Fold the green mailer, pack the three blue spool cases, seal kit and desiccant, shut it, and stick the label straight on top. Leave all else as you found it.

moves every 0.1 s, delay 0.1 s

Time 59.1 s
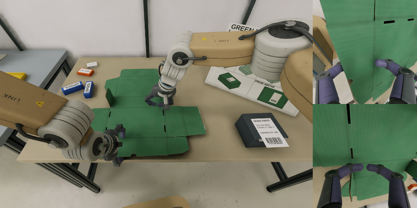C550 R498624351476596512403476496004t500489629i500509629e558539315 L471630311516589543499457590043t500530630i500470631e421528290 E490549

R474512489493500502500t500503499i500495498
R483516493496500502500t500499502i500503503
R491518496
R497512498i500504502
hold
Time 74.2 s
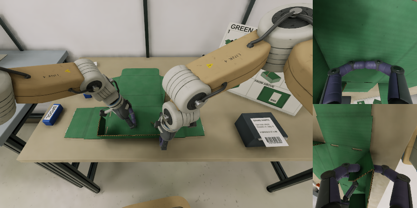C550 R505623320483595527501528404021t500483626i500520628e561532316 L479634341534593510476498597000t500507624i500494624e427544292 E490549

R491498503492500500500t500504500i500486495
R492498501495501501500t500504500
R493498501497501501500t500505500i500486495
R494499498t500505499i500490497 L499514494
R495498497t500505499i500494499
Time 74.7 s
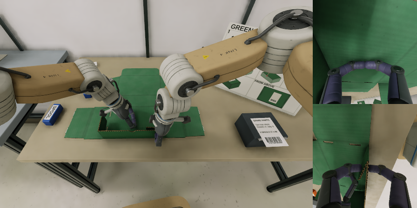C550 R501623320482597517501518402007t500487627i500511625e561533316 L479634341534593510476498597000t500507624i500494624e427544292 E490549

R496499497
R496499497t500506498i500493498
R496500496t500505499i500493499
R496500497t500503499i500496499
R497500499t500500499i500499499
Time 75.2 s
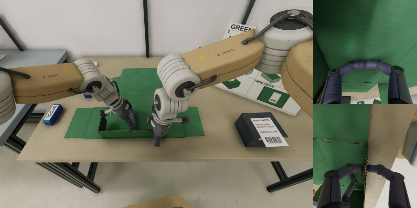C550 R500623319482597517501518402005t500489628i500511627e559533316 L479634341534593511475498597000t500507624i500495624e427544292 E490549

R498499500t500498500i500501499
R500499501t500497500i500502499
R502499502t500499500i500500499
R504499502t500498500i500501499
R504499501t500492501i500506501
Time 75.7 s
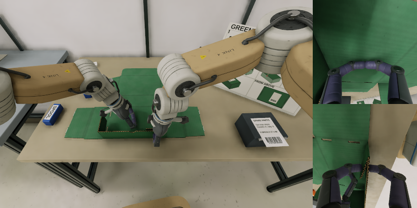C550 R500623320482597517501518402011t500486627i500514627e561533316 L479634341534593511475498597000t500507624i500495624e427544292 E490549

R505499501502500500500t500490502i500509503
R506498501504500500500t500486502i500513503
R507498499507500500500t500488502i500513503
R508498497509500500500t500488502i500512501
R510499497510500500500t500495500i500506500
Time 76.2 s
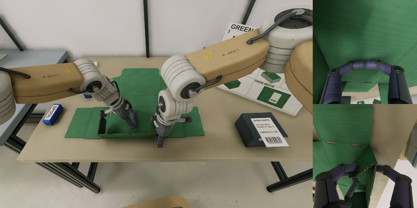C550 R503623320482595524501525403043t500469630i500529631e562532316 L479634341534594510476498597000t500507624i500494624e427544292 E490549

R510499497509500500500t500501500i500500499
R511499498506500500500t500504499i500497500
R512499498
R514500499499500499500
R515501500496500499500
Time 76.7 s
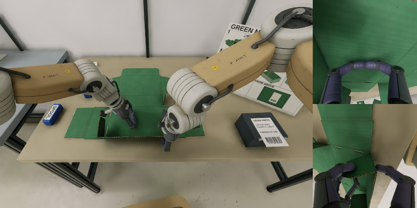C550 R509622320482592534501535406044t500469630i500530630e564532316 L479634341534593511475498597000t500507624i500495624e427544292 E490549

R515501500494500500500
R513500499495500500500
hold
R501499499
hold
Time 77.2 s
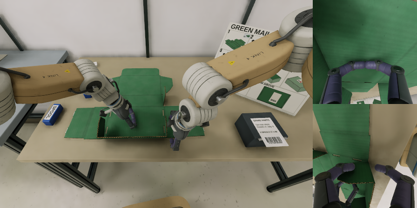C550 R515623320482594528501529404044t500469630i500530630e572532316 L479634341534593511475498597000t500507624i500495624e427544292 E490549

hold
R513494501499503501500e514493499
R525489502498506502500
R525490504497510502500
R517493505496513503500
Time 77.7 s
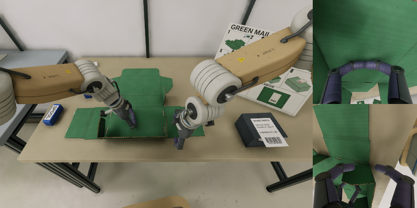C550 R522621320482594527494527404044t500469630i500530630e580530315 L479635341534593511475498597000t500507624i500495624e427544292 E490549

R511495506496515503500
R508496506496516504500 Lt500499504i500502503
R507496506496517504500
R508496506496517504500
R508496507496517504500
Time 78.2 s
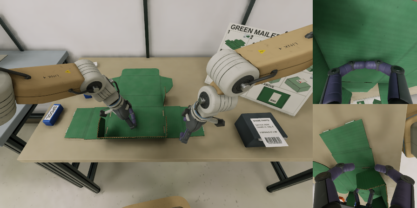C550 R528619324483595525465518408044t500469630i500530630e588530314 L479635341534593511475498597000t500507624i500495624e427544292 E490549

R507496507495517504500
R507496506495517504500
R507496506496516504500
R507496506496517504500
R507496506496517504500
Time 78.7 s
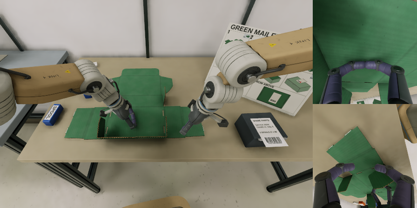C550 R532617328483596523437507423044t500469630i500530630e593530312 L479635341534593511475498597000t500507624i500495624e427544292 E490549

R508497507496517504500e508499497
R508498507496517504500e507500497
R509501508496517503500e509501497
R509504508496517503500
R510505509496517503500
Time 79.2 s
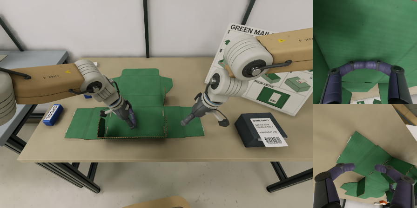C550 R537617332483596520416497446044t500469630i500530630e598531311 L479635341534593511475498597000t500507624i500495624e427544292 E490549

R510507508496517503500 L498513494
R510508509496517503500
R510508509497517502500
R510508509497517502500
R509508508496516503500
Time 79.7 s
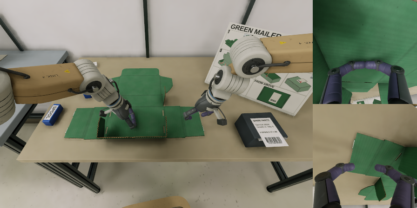C550 R543622337484597519404489476044t500469630i500530630e601535309 L479634341534593511475498597000t500507624i500495624e426544292 E490549

R507511507497514502500
R505514505498511501500
R502518503499506501500
R500519501500503501500
R499513499
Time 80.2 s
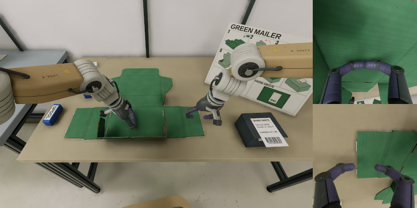C550 R546630340485597517401485496044t500469630i500530630e601541309 L479634341534593511475498597000t500507624i500495624e426544292 E490549

hold
hold
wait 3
R499498500
hold
hold
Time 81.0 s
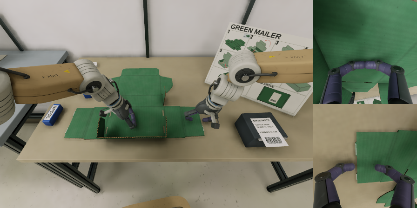C550 R545632340484597517401485496044t500469630i500530630e601541309 L479634341534593511475498597000t500507624i500495624e426544292 E490549

R499499499
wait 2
R501500501
R502502502500499500500
R499502501
R496501500
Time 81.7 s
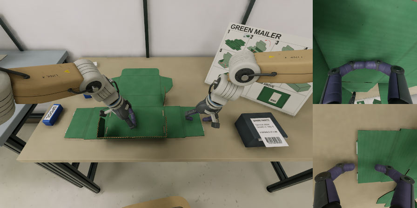C550 R546633341484597517401485496044t500469630i500530630e601542309 L479634341534593511475498597000t500507624i500495624e426544292 E490549

R494500500
R494501500
R494500499
R494500499t500500501
R496500499
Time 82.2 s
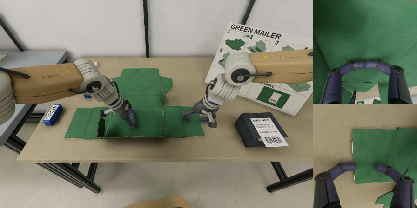C550 R543633341485597517401485496044t500469629i500530630e599542310 L479635341534593511475498597000t500507624i500495624e426544292 E490549

hold
Rt500502501
hold
R497500499t500503501
hold
R496501499
Rt500504500
R496501499
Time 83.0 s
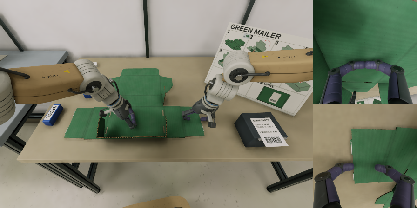C550 R543633341485597517401486496045t500468630i500530630e598542311 L478635341534593511475498597000t500507624i500495624e426544292 E490549

Rt500505500
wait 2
R496497498500499504500t500506500
R496493498500498507500
R496489498500498510500t500507499
R495486498500498511500
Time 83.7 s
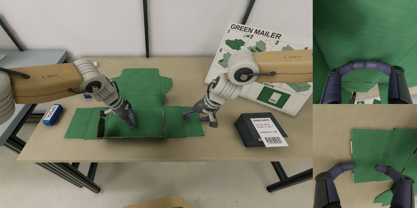C550 R543631341478596517403478494046t500467632i500530630e603542308 L478634341534593511475498597000t500507624i500495624e426544292 E490549

R494484498500498513500t500508497
R493482498499497514500t500509497
R490481498500497512500t500510496
R487480498500498510500
R483481498500499508500t500510496
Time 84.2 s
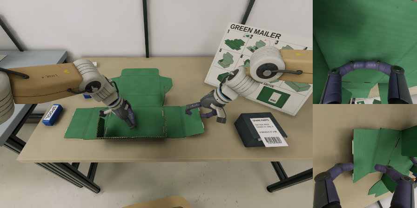C550 R541622340459590515409460491045t500468630i500530630e612541302 L478635341534593511475498597000t500507624i500495624e425544292 E490549

R482483498500499505500
R486490498t500508499
Rt500504501
Rt500501503
Rt500498504
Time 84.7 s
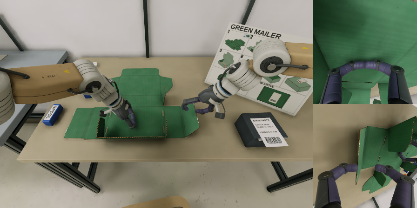C550 R537617340456588515410457490036t500477626i500530630e612540303 L478634341534593511475498597000t500507624i500495624e426544292 E490549

R498501498500500500500t500497504
R503507499500501494500t500496504
R509515500500502488500t500495504
R511520501500503485500t500495504
R509522501501502486500t500497503
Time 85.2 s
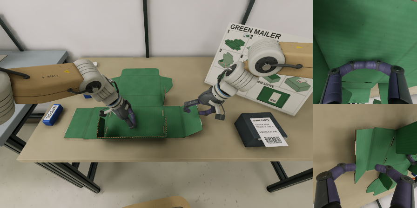C550 R541622341469594516405470493043t500470631i500530630e608540306 L478634341534593511475498597000t500507624i500495624e426544292 E490549

R506524500501502488500
R504524499500502490500e480506510
R502515500500501494500t500501499e485504507
R500505500t500501498e494500503
R500500499501500499500e498500501
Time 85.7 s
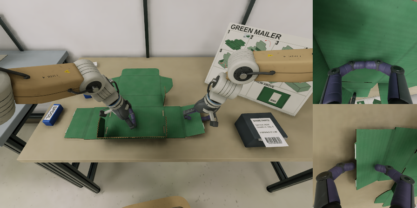C550 R544632341483597516402483495043t500470631i500530630e601541310 L479634341534593511475498597000t500507624i500495624e426544292 E490549

Rt500500499
hold
R499499499
R493497499500500503500
R486494499500500506500t500506500i500495500
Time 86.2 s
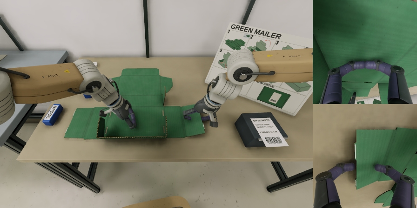C550 R543632341482597517402482495043t500470630i500530630e601542310 L479634341534593511475498597000t500507624i500495624e426544292 E490549

R485489499500500507500t500512500i500488500
R487485499499499508500t500512500i500488500
R488481499499499507500t500501500i500488500
R488478499500499505500t500495499i500501499
R489480499500499503500t500497498i500501498
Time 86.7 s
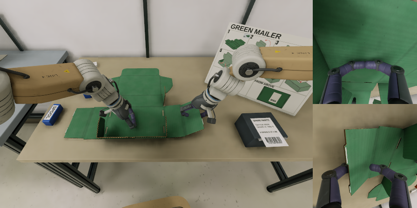C550 R536624341470594516405471494023t500477630i500517630e603540308 L478634341534593511475498597000t500507624i500495624e426544292 E490549

R490485499500500502500t500502498i500499497
R493490500t500503498
R496494500500500501500t500507498i500493498
R497496500500499502500
R498497499t500506499
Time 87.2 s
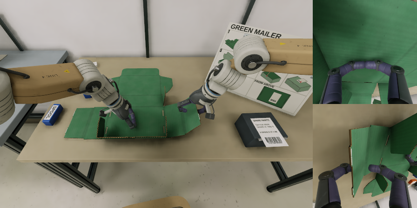C550 R533619341467593516406467493016t500480628i500513627e603538309 L478634341534593511475498597000t500507624i500495624e426544292 E490549

R499497499500500501500t500504500i500497500
R498497499500500502500t500504499i500497500
Rt500504499i500497500
R498498499500500501500t500505499i500496500
hold
